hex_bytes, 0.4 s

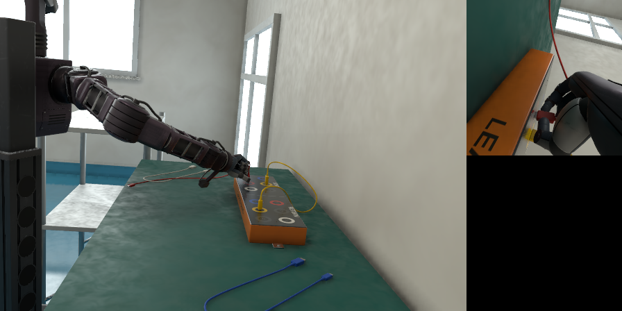R 81 321 1248, 86 51 11, -8 -8 99, 1, tips 12 30 89, 15 49 93, 5 38 53, -8 36 47, -19 35 43. Base. Camera 376, 2 20 98, 100 -9 0

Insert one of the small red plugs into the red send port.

79380B7D68267F17BDDFB7E86BB8B67B396F8BB8007EF84B8017F785180C7DF84D800800800
